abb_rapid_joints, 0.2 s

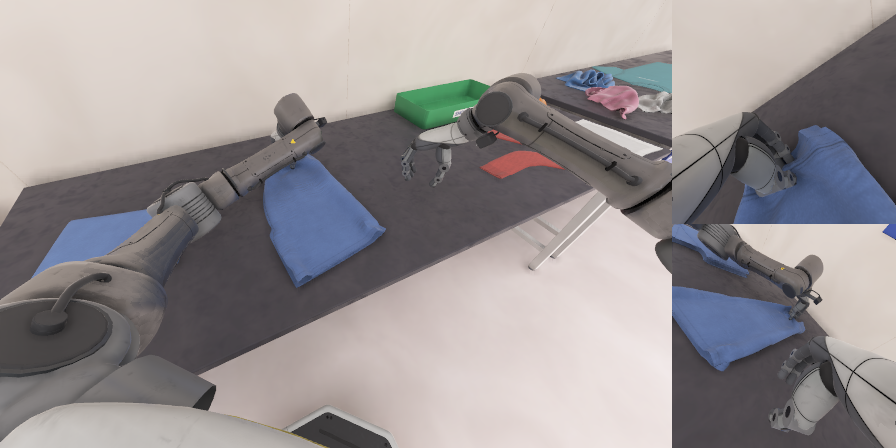R joints 76 37 -55 90 90 -67 -10, 690 7 113, -1 0 -100, 26 97 0, 44, tips 14 21 134, 25 80 135, 7 81 135, -11 81 131. L joints 50 43 -35 80 24 -97 79, 768 424 21, 1 1 -100, -60 -80 -1, 10, tips 16 -36 135, 25 -63 136, 6 -62 136, -11 -59 132. Torso joints 586. Base. Head 20 46. Camera 131 28 486, 65 24 -72, 34 -94 0
T_ROB_R: MoveAbsJ [75.8,37.1,-55.0,90.4,89.6,-67.3,-10.1], vmax, fine, tool0;
T_ROB_R: g_MoveTo 43.7;
T_ROB_R: Set_thumb [13.6,20.5,134.0];
T_ROB_R: Set_index [24.6,80.5,135.1];
T_ROB_R: Set_middle [6.7,80.5,135.1];
T_ROB_R: Set_ring [-11.4,81.2,131.2];
T_ROB_L: MoveAbsJ [50.2,43.5,-34.9,79.8,23.6,-96.7,78.7], vmax, fine, tool0;
T_ROB_L: g_MoveTo 10.2;
T_ROB_L: Set_thumb [16.1,-36.4,135.2];
T_ROB_L: Set_index [24.5,-63.3,136.0];
T_ROB_L: Set_middle [6.3,-62.3,136.5];
T_ROB_L: Set_ring [-11.1,-58.6,131.6];
Set_torso [586.1];
Set_base [0.0,0.0,0.0];
Set_head [20.0,45.8];

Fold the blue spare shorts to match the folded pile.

T_ROB_R: MoveAbsJ [75.8,37.0,-55.0,90.3,89.6,-67.3,-10.2], vmax, fine, tool0;
T_ROB_R: Set_thumb [13.1,20.4,133.8];
T_ROB_R: Set_index [24.6,80.6,135.1];
T_ROB_R: Set_middle [6.7,81.2,135.1];
T_ROB_R: Set_ring [-11.1,81.0,131.0];
T_ROB_L: MoveAbsJ [49.9,43.3,-35.0,79.9,23.8,-96.8,78.8], vmax, fine, tool0;
T_ROB_L: g_MoveTo 0.0;
T_ROB_L: Set_thumb [17.6,-49.5,131.2];
T_ROB_L: Set_index [24.0,-56.9,133.9];
T_ROB_L: Set_middle [6.4,-58.7,134.2];
T_ROB_L: Set_ring [-11.1,-54.5,131.5];
Set_base [0.0,-0.1,0.0];
